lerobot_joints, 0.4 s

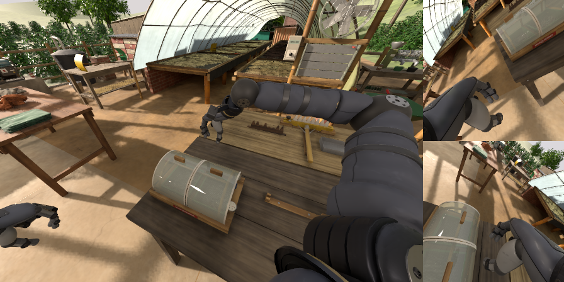R joints 118 67 -105 120 81 -64 41, 505 -249 299, 1 0 -100, 96 27 1, 44, tips 15 17 125, 24 76 126, 7 76 126, -10 41 66, -21 39 60. L joints 60 78 -61 114 92 -56 -13, 480 300 182, 0 0 -100, -71 71 0, 28, tips 15 -25 124, 24 -68 125, 6 -69 125, -10 -41 66, -21 -39 59. Torso joints 761. Base. Head -28 38. Camera 126 -41 625, 69 -37 -62, -48 -88 0
{"right_j1.pos": 118.1, "right_j2.pos": 67.4, "right_j3.pos": -105.3, "right_j4.pos": 119.9, "right_j5.pos": 81.1, "right_j6.pos": -64.3, "right_j7.pos": 40.5, "right_grip.pos": 45, "right_thumb_x.pos": 14.6, "right_thumb_y.pos": 17.5, "right_thumb_z.pos": 124.5, "right_index_x.pos": 23.8, "right_index_y.pos": 76.0, "right_index_z.pos": 125.6, "right_middle_x.pos": 6.7, "right_middle_y.pos": 76.1, "right_middle_z.pos": 125.7, "right_ring_x.pos": -9.9, "right_ring_y.pos": 40.7, "right_ring_z.pos": 65.6, "right_little_x.pos": -21.4, "right_little_y.pos": 38.6, "right_little_z.pos": 60.0, "left_j1.pos": 60.5, "left_j2.pos": 77.8, "left_j3.pos": -61.2, "left_j4.pos": 114.0, "left_j5.pos": 92.2, "left_j6.pos": -56.0, "left_j7.pos": -12.6, "left_grip.pos": 29, "left_thumb_x.pos": 15.1, "left_thumb_y.pos": -25.2, "left_thumb_z.pos": 124.3, "left_index_x.pos": 24.0, "left_index_y.pos": -68.3, "left_index_z.pos": 125.3, "left_middle_x.pos": 6.2, "left_middle_y.pos": -68.7, "left_middle_z.pos": 125.3, "left_ring_x.pos": -10.2, "left_ring_y.pos": -40.6, "left_ring_z.pos": 65.7, "left_little_x.pos": -21.2, "left_little_y.pos": -39.5, "left_little_z.pos": 59.4, "t1.pos": 761.2, "forward.pos": 0.0, "left.pos": 0.0, "turn_left.pos": 0.0, "pan.pos": -28.5, "tilt.pos": 38.5}

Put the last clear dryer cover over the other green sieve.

{"right_j1.pos": 118.0, "right_j2.pos": 73.4, "right_j3.pos": -101.6, "right_j4.pos": 115.0, "right_j5.pos": 96.9, "right_j6.pos": -63.9, "right_j7.pos": 10.4, "right_grip.pos": 50, "right_thumb_x.pos": 14.5, "right_thumb_y.pos": 14.7, "right_thumb_z.pos": 124.5, "right_index_x.pos": 23.8, "right_index_y.pos": 78.6, "right_index_z.pos": 125.6, "right_middle_x.pos": 6.7, "right_middle_y.pos": 78.4, "right_middle_z.pos": 125.7, "right_ring_x.pos": -10.0, "right_ring_y.pos": 40.8, "right_ring_z.pos": 65.2, "right_little_x.pos": -21.1, "right_little_y.pos": 38.6, "right_little_z.pos": 60.1, "left_j1.pos": 60.5, "left_j2.pos": 77.8, "left_j3.pos": -61.2, "left_j4.pos": 114.0, "left_j5.pos": 92.1, "left_j6.pos": -56.0, "left_j7.pos": -12.6, "left_grip.pos": 29, "left_thumb_x.pos": 15.2, "left_thumb_y.pos": -25.2, "left_thumb_z.pos": 124.3, "left_index_x.pos": 23.9, "left_index_y.pos": -68.4, "left_index_z.pos": 125.3, "left_middle_x.pos": 6.2, "left_middle_y.pos": -68.7, "left_middle_z.pos": 125.3, "left_ring_x.pos": -10.2, "left_ring_y.pos": -40.4, "left_ring_z.pos": 65.4, "left_little_x.pos": -21.6, "left_little_y.pos": -39.6, "left_little_z.pos": 58.9, "t1.pos": 761.2, "forward.pos": 0.0, "left.pos": 0.0, "turn_left.pos": 0.0, "pan.pos": -28.4, "tilt.pos": 38.5}
